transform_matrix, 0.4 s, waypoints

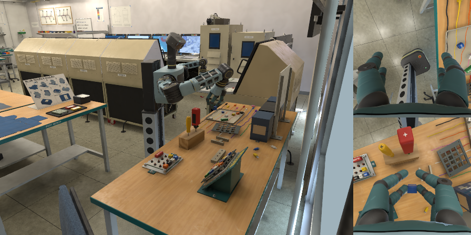R 379 -307 279, -30 22 -93, 58 82 1, 14, tips 19 -15 131, 19 15 131, -19 16 131, -19 -16 131. L 199 466 200, 0 1 -100, 86 -50 0, 112, tips 19 66 131, 19 -66 131, -19 -66 131, -19 66 131. Base. Camera 531 -1680 703, -25 91 -35, 97 26 -1
right matrix: -0.757 0.579 -0.302 0.379 0.536 0.815 0.221 -0.307 0.374 0.005 -0.928 0.279; gripper: 0.014; thumb: 0.019 -0.015 0.131; index: 0.019 0.015 0.131; middle: -0.019 0.016 0.131; ring: -0.019 -0.016 0.131
left matrix: 0.504 0.864 0.001 0.199 0.864 -0.504 0.009 0.466 0.009 -0.003 -1.000 0.200; gripper: 0.112; thumb: 0.019 0.066 0.131; index: 0.019 -0.066 0.131; middle: -0.019 -0.066 0.131; ring: -0.019 0.066 0.131
base: 0.000 0.000 0.000

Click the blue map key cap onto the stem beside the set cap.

right matrix: -0.757 0.578 -0.305 0.383 0.537 0.816 0.215 -0.300 0.373 -0.001 -0.928 0.279; gripper: 0.013; middle: -0.019 -0.006 0.121; ring: -0.019 0.006 0.122
left matrix: 0.503 0.864 -0.001 0.202 0.864 -0.503 0.004 0.472 0.003 -0.003 -1.000 0.196
base: -0.001 -0.001 -0.002
